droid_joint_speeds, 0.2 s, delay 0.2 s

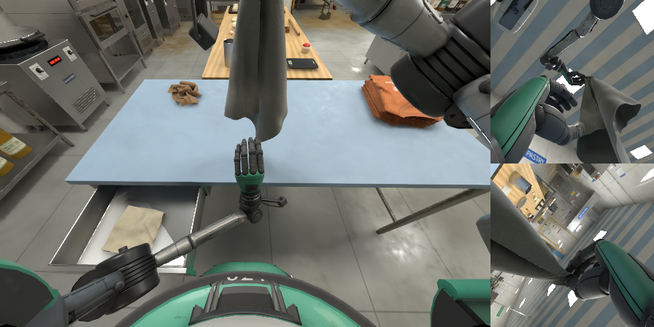R joints 101 11 -68 104 5 -106 -23, 526 -18 1364, 67 -74 3, 74 67 0, 0, tips 16 44 122, 21 58 125, 4 55 124, -13 53 122, -28 55 109. L joints 22 8 -64 73 -140 -94 123, 429 -25 1005, 86 6 50, 50 3 -87, 30, tips 15 -24 124, 21 -69 125, 4 -70 125, -13 -70 121, -27 -72 109. Torso joints 286. Base. Head 0 48. Camera 113 0 1333, 61 0 -80, 0 -100 0

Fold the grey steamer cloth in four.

[0.00, 0.00, 0.00, 0.00, 0.00, 0.00, 0.00, 1.00, 0.000, 0.000, 0.000, 0.000, 0.000, 0.000, 0.000, 0.000, 0.000, 0.000, 0.000, 0.000, 0.000, 0.000, 0.000, 0.09, -0.03, 0.03, -0.06, 0.05, 0.04, 0.05, 0.64, 0.000, 0.006, 0.000, 0.000, -0.011, 0.000, 0.000, -0.006, 0.000, 0.000, -0.006, 0.000, 0.000, -0.006, 0.000, 0.000, 0.000, 0.000, 0.00, 0.00, 0.00]
